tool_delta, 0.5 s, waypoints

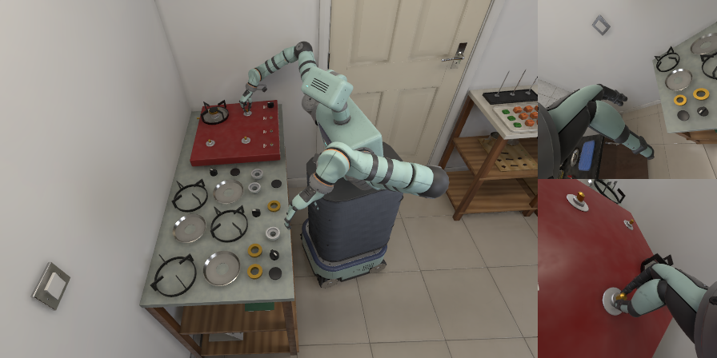R -223 1033 1502, 0 100 0, -85 0 -52, 4, tips 13 28 104, 13 51 106, 6 37 53. L 26 733 525, 0 100 0, 86 0 50, 81, tips 13 10 103, 18 -89 104, 3 -90 105. Base. Camera 1118, -7 73 68, 100 9 0

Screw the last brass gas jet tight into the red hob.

R501500500500500498506t500496500i499504500m500500500 L500500500 B500500500
